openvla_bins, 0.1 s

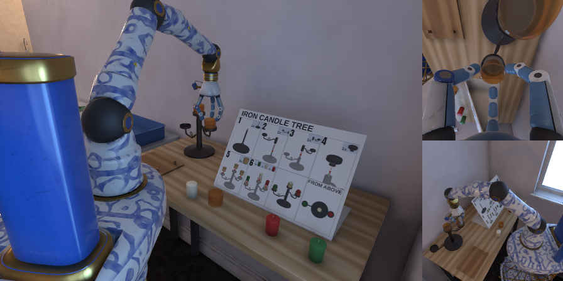R -4 -101 1087, -2 94 35, 95 -10 31, 52, tips 0 -34 146, 29 17 146, -30 19 146. Base. Camera 511, 1 -93 -37

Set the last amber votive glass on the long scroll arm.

130 122 121 128 128 128 125 128 127 128 128 128 128 128 128 128 128 128 128
